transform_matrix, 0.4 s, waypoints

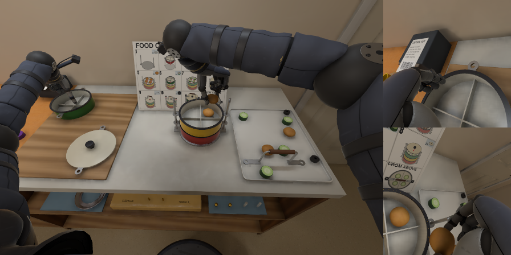R 556 39 1061, -12 -18 -98, 83 -55 0, 21, tips 15 21 124, 15 71 126, 7 44 67, -10 41 60, -21 40 54. L 596 689 940, 0 0 -100, -55 -83 0, 96, tips 15 15 121, 21 -109 122, 4 -109 124, -12 -110 120, -28 -107 100. Base. Head 12 48. Camera 127 17 1382, 66 14 -74, 21 -98 0
right matrix: 0.538 0.834 -0.120 0.556 0.814 -0.551 -0.181 0.039 -0.217 0.000 -0.976 1.061; gripper: 0.021; thumb: 0.015 0.021 0.124; index: 0.015 0.071 0.126; middle: 0.007 0.044 0.067; ring: -0.010 0.041 0.060; little: -0.021 0.040 0.054
left matrix: 0.832 -0.555 0.001 0.596 -0.555 -0.832 -0.001 0.689 0.001 0.000 -1.000 0.940; gripper: 0.096; thumb: 0.015 0.015 0.121; index: 0.021 -0.109 0.122; middle: 0.004 -0.109 0.124; ring: -0.012 -0.110 0.120; little: -0.028 -0.107 0.100
base: 0.000 0.000 0.000
head: 0.210 0.836

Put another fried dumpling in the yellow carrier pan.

right matrix: 0.538 0.835 -0.120 0.557 0.815 -0.551 -0.182 0.038 -0.218 0.000 -0.976 0.981; gripper: 0.020; thumb: 0.015 0.022 0.124; index: 0.015 0.069 0.125; middle: 0.007 0.044 0.070; ring: -0.010 0.040 0.063; little: -0.021 0.039 0.057
left matrix: 0.834 -0.552 0.000 0.596 -0.552 -0.834 -0.001 0.689 0.000 0.001 -1.000 0.940
base: 0.000 0.000 -0.001
